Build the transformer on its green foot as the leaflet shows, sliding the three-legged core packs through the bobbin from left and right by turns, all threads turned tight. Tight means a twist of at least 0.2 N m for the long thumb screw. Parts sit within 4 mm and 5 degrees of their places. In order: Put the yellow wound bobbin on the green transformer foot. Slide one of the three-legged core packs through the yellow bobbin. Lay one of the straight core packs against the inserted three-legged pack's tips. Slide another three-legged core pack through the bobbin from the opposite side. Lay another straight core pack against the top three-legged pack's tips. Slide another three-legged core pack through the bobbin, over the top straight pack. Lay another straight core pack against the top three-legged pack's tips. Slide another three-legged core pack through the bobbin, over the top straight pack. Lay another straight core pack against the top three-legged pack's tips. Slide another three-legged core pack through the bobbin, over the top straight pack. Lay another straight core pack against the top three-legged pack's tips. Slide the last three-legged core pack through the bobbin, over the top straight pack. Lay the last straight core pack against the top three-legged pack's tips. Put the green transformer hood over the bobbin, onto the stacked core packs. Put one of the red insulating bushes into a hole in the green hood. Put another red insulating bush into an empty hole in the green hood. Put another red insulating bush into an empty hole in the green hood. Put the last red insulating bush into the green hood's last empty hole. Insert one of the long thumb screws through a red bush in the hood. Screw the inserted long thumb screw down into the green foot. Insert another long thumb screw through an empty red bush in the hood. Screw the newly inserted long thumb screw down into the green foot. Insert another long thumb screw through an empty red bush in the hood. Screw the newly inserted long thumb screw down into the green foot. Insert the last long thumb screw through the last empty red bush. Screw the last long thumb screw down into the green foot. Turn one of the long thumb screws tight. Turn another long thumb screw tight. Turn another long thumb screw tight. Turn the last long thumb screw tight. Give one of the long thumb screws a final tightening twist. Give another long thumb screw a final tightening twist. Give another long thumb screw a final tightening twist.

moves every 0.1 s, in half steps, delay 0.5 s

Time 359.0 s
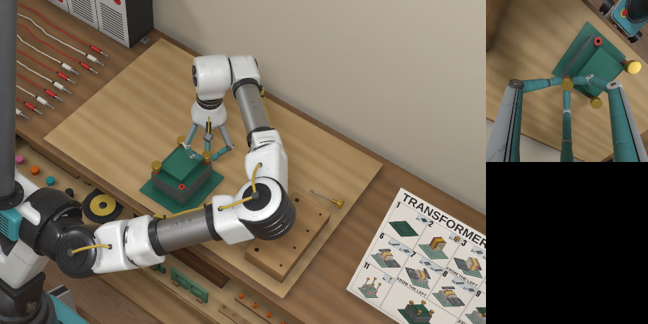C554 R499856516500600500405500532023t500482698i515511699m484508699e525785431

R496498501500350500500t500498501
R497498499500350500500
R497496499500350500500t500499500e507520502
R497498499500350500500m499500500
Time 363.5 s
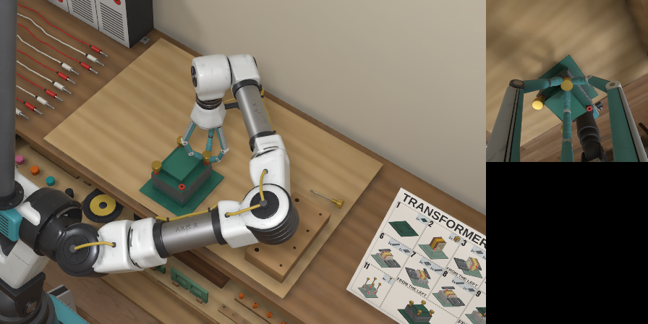C554 R498856516500600500456500410019t500484698i514509699m486508699e527791432

R496496499499650498500
R496496499499634498500t500510497i485491494m514491495
R497496499500550500500t500504499i495497498m505497498e497496499
R497496499500454500500t500499500i500501500m499500500
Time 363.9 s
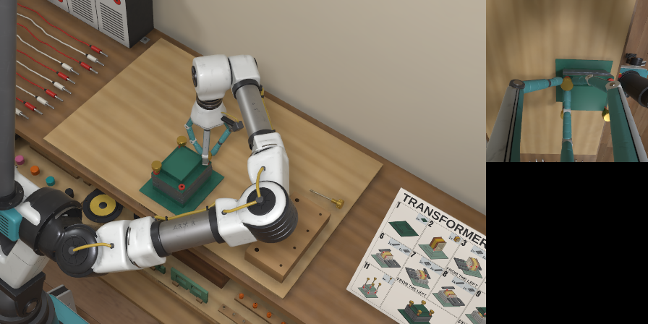C554 R499856516500600500403500478019t500484698i514509699m486508699e526787431

R497496499500386500500i501501500m499501500e511524501
R498498501500358500500t500498500i502500500m499501500
R498498501500352500500t500498500i502500500m499502500e511526502
R497498499500350500500t500495500i505502500m495503500
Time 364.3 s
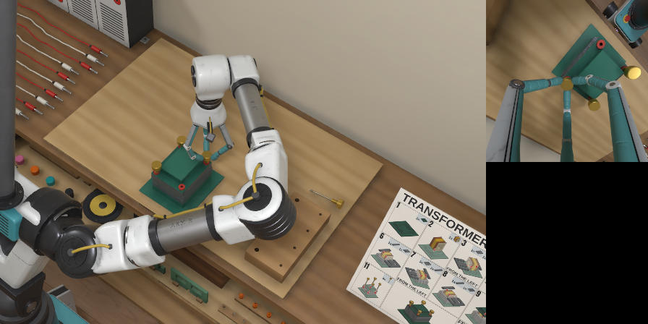C554 R499856516500600500418501557020t500484698i514509699m486508699e524784431

R496498499500350500500t500495500i505502500m495503500
R496498499500350500500t500496500e509524503
R498498501500350500500t500498501i502501500
R497496499500350500500
